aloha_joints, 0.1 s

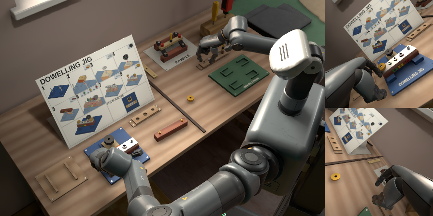R joints -27 63 21 135 56 -67 23, 441 -398 126, 0 0 -100, 100 6 0, 14, tips 17 25 123, 25 67 125, 6 44 75, -13 40 67. L joints 88 91 -115 126 46 -27 58, 539 244 84, 1 0 -100, -92 39 -1, 20, tips 16 -20 123, 26 -70 124, 6 -44 75, -13 -40 66. Torso joints 655. Base. Camera 56 770 1226, 29 -58 -76, -89 -46 1
[1.544, 1.589, -2.012, 2.205, 0.796, -0.464, 1.020, 0.21, 0.016, -0.020, 0.123, 0.026, -0.070, 0.124, 0.006, -0.044, 0.075, -0.013, -0.040, 0.066, -0.465, 1.104, 0.369, 2.362, 0.970, -1.168, 0.406, 0.14, 0.017, 0.025, 0.123, 0.025, 0.067, 0.125, 0.006, 0.044, 0.075, -0.013, 0.040, 0.067, 0.655, 0.000, 0.000, 0.000]

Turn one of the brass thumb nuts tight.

[1.558, 1.514, -1.995, 2.130, 0.863, -0.461, 0.996, 0.21, 0.016, -0.020, 0.123, 0.026, -0.071, 0.125, 0.006, -0.044, 0.074, -0.013, -0.040, 0.066, -0.468, 1.103, 0.371, 2.365, 0.969, -1.168, 0.406, 0.14, 0.017, 0.025, 0.123, 0.026, 0.067, 0.125, 0.006, 0.044, 0.074, -0.013, 0.040, 0.066, 0.655, 0.000, 0.000, 0.000]
